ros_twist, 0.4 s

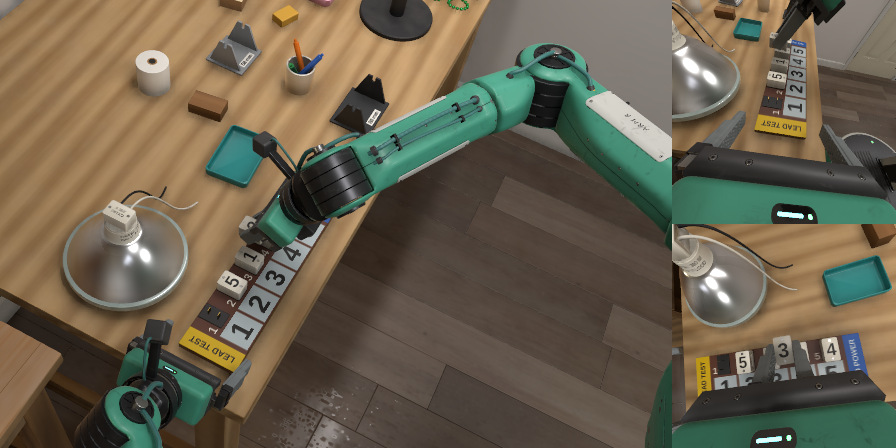R 684 -267 75, 49 -7 -87, -16 -99 -1, 25. L 686 -72 55, -14 -81 -57, -99 16 1, 110. Camera 517 323 985, 5 -57 -82, -95 -28 14

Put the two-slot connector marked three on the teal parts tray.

right_twist: {linear: {x: 0.111, y: -0.212, z: 0.000}, angular: {x: 0.00, y: 0.00, z: 0.00}}
right_gripper: {position: 0.000}
left_twist: {linear: {x: 0.000, y: 0.000, z: 0.000}, angular: {x: 0.00, y: 0.00, z: 0.00}}
left_gripper: {position: 0.110}
